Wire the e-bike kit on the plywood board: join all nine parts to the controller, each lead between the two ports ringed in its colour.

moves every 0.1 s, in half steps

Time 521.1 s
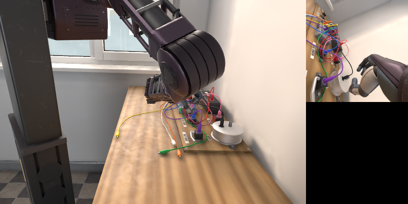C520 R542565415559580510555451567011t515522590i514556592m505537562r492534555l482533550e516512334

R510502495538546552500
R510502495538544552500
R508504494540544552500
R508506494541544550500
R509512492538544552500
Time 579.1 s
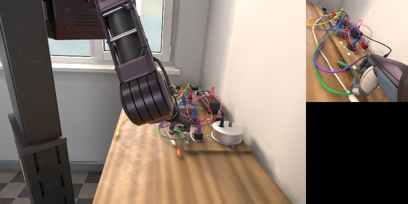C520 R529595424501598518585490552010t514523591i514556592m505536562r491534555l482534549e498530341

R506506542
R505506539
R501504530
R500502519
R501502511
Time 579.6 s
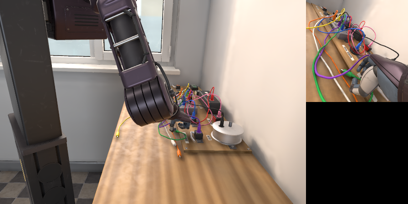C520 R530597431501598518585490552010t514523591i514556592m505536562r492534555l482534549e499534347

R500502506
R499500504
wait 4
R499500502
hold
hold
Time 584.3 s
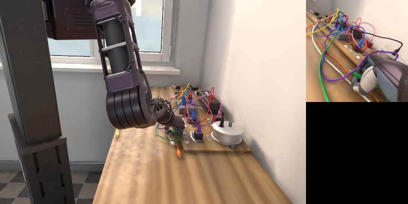C520 R525602435496595532591490540004t515528591i515553593m505536563r492534556l482533550e490539350

Ri501493499
hold
Ri501494499
Rt500506498i501495497
R499502502t501517492i503485489m500500498r500500498l500500498
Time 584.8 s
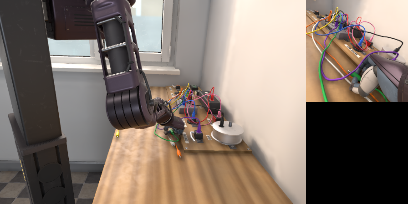C520 R524602435495595532591491540004t515525590i516547592m505536563r492534556l482533550e489539350

R501496498493490496500t503527484i505478480m500500497
R500488492490484493500t504528480i506476477r500500497l501500498
R500480485495492496500t504528480m500500497l501500498
R493476481505508506500t504528479i506474476m500500497r500500498e500484473
R487478469508512509500t505528478i507474475r500500498l500500498e490480463
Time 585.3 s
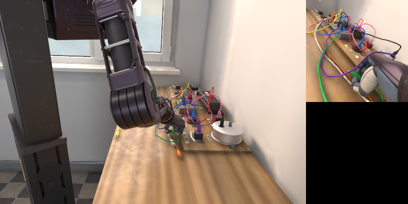C520 R524600433496596528589491545001t515528591i516547592m505537559r492534553l483533547e492536347

R481482454506508508500t505529478i507473475m500500497r500500498l500500498e489474455
R477488445502504507500e489468448
R476490442502502507500i507472473m500500497r500500498l500500498e489466448
R473490445502502507500e486466450
R467488452503502505500e481468454
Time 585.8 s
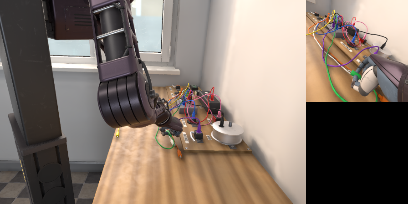C520 R519596419491594532592496539000t515529591i515548593m505537554r492534550l482533544e489529335

R454482465503506505500m500501498r500501498l500501499
R444474478505510506500
R436470490506514508500
R437470495506514506500
R451476497505510506500
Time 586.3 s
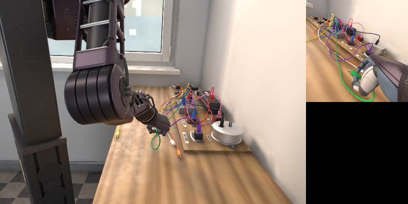C520 R507590414489592536595499532001t515529591i515548593m505538552r492535548l482534543e477525328

R466484500503508503500
R483492501
R491498501
hold
R499500504
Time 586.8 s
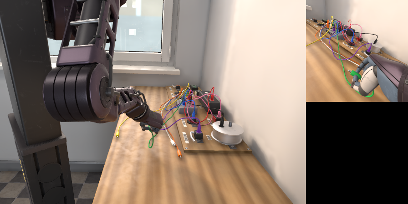C520 R501587413489591539596500528001t515529591i515548593m505538552r492535548l482534543e472524327

hold
hold
R499500502
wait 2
R507510504498500499500
R515520505
R527534508494502498500
R533542508494502498500e522522524
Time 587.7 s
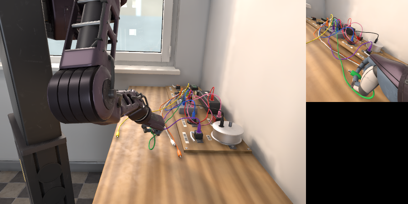C520 R503591414489592538596500528001t515529591i515548593m505538552r492535548l482534543e473526329

R535546509494502498500
R529542507494502500500
R520536504
R511528504
R506520502
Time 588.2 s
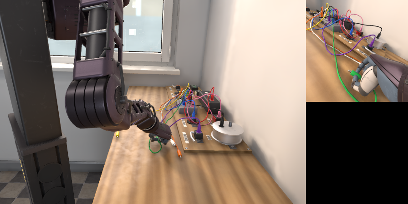C520 R510600415490593534596501526001t515530591i515548593m505538552r492535548l482534543e477530334

R503512503
R502508501
R502506501
hold
hold
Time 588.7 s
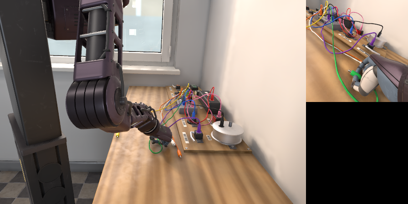C520 R510602415490593534596500526001t515530591i515548593m505538552r492535548l482534543e476531335

hold
Rt505527479i507473475r500501499l500501500
Rt502515491i503484490
R499502502502500501500t500499500i500499500r500499500l500499500
R499504504504500501500t500498500i500502500r500499501l500499500
R497504503506500502500t500496500i499505500
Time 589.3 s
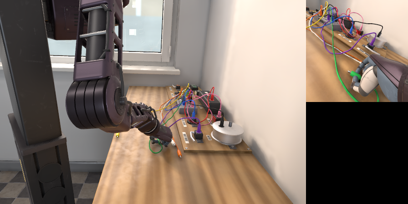C520 R510602415490593535596500526003t514528591i515549593m505538552r492534548l482534543e476531335

R497506503508500502500t500492500i499510499m500499503r500500502l500500501
R499506504510500503500m500500505r500500503l501500503
R499504504510500503500t500497500i499506499m500500506r500499503
R499502504m500500505r500500505l501499505
R499502504504500501500t500501499i500500499m500499505r500500505
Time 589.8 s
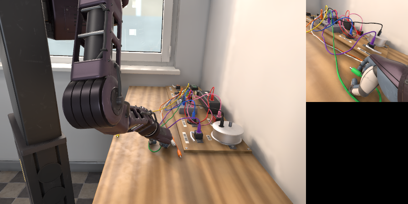C520 R510603415488590541596500527013t514522591i514557591m505537558r492534552l482533547e475531335

Rt500507498i501493498m500499502r500500502l500500502
Rt501512495i502487495m500500499r500500498l500501499
Rt501515494i503485493m500500497
Rt500496502i499504502m500500502r500500502l500500501
Rt500493503i499507503m500500502r500500502
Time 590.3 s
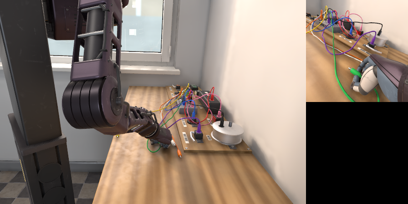C520 R510603416488590542596501527002t515528588i516550589m505536559r492534553l482533548e475531335

Rt500492503i498508503
Rt500494502m500500502r500500501l500500501
Rt499496501i499504501
R499502502498502499500t499497501m500500501
R499500504498508499500
